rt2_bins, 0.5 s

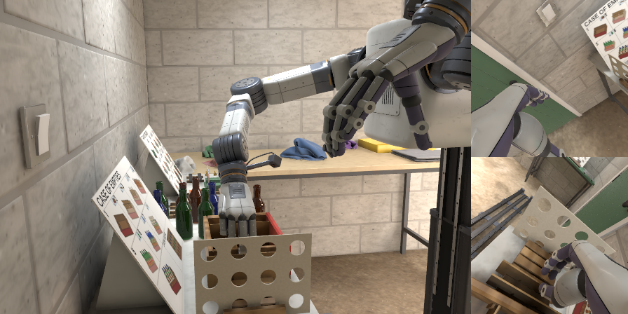R 460 64 110, 0 0 -100, 0 100 0, 11, tips 15 34 124, 24 60 125, 6 60 125, -10 40 66, -21 39 60. L 349 430 389, 0 0 -100, -100 0 0, 96, tips 15 12 123, 21 -106 124, 4 -106 125, -13 -107 122, -28 -104 102. Base. Camera 580 895 467, -12 -97 -19, -99 13 -2

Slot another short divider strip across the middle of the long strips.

0 128 128 107 128 128 128 247 128 131 128 128 125 128 127 124 128 128 128 128 128 128 128 128 128 128 128 128 128 0 128 128 128 128 128 128 128 128 128 128 128 128 128 128 128 128 128 128
